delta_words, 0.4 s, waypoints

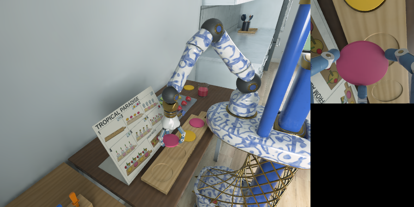R 52 610 657, 0 100 0, 20 0 -98, 83, tips 0 -50 146, 43 25 146, -42 25 146. Base. Camera 691, -2 52 85, 100 4 0

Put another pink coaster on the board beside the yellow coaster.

R right 9 down 11 near 9 cw 1 close 15t500506499i491495499m509495499 B500500500
